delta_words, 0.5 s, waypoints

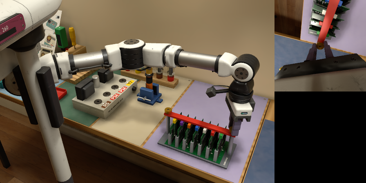R 287 624 707, 0 100 0, 1 0 100, 25. Base. Camera 751, -2 55 83, 100 4 0

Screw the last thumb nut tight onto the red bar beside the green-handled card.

R down 1 cw 20 open 15 B499500500
